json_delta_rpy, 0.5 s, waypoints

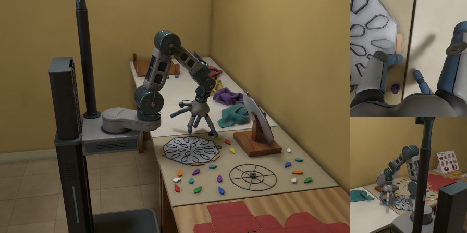R 435 19 35, -19 14 -97, 60 80 0, 45, tips 0 -32 158, 124 0 138, 0 32 158, -125 0 138. Base. Camera 22 -1645 884, 17 89 -42, 98 -19 0

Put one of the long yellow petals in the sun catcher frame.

{"arm": {"position": {"x": 14.8, "y": -11.7, "z": 28.0}, "rotation": {"roll": 1.0, "pitch": -3.2, "yaw": 13.1}, "grip": 0.31, "thumb": {"thumb_x": 0.0, "thumb_y": -2.5, "thumb_z": 0.0}, "index": {"index_x": 0.1, "index_y": 0.0, "index_z": -0.4}, "middle": {"middle_x": 0.0, "middle_y": 2.9, "middle_z": 0.0}, "ring": {"ring_x": 1.6, "ring_y": 0.0, "ring_z": 1.5}}}
